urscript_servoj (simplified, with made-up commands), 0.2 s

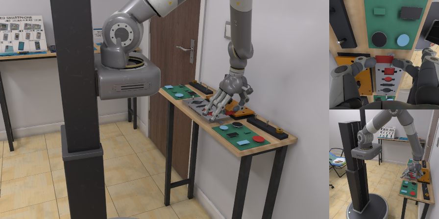R joints 17 47 29 115 -47 31 -155, 529 79 905, -1 7 -100, -100 -10 0, 39, tips 0 -32 158, 30 107 171, 0 31 160, -30 103 173. Torso joints 886. Base. Camera -132 -935 1427, 31 86 -40, 95 -32 3
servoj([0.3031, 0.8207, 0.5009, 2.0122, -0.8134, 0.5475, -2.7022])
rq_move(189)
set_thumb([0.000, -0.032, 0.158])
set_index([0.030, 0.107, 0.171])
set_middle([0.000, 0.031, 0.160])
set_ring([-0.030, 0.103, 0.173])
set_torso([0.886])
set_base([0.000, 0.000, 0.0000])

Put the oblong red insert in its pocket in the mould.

servoj([0.2445, 0.8300, 0.5318, 2.0231, -0.7898, 0.5224, -2.6283])
rq_move(214)
set_thumb([0.000, -0.026, 0.156])
set_index([0.030, 0.106, 0.172])
set_middle([0.000, 0.022, 0.157])
set_ring([-0.030, 0.101, 0.174])
